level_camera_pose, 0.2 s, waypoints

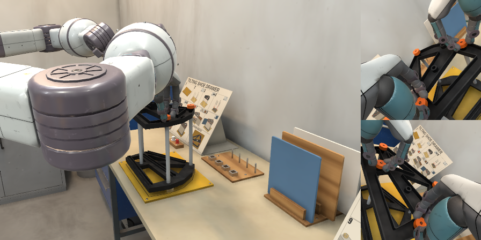R -48 272 940, -1 100 0, 42 1 91, 13, tips 20 41 153, 34 73 154, 8 74 154. L -155 272 1090, -1 100 1, -99 -1 -11, 13, tips 23 -42 153, 33 -75 154, 8 -76 154. Base. Camera 547, 0 30 96, 100 1 0
R488568485499600500542501591013t500500500i500500500m500500500 L461568522499600501401499489013t500500500i500500500m500500500 B500500500

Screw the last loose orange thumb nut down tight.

R488568485500600500570500571000t506532488i497485494m499485493 L461568523500600499403500523000t500470488i498515495m500514494
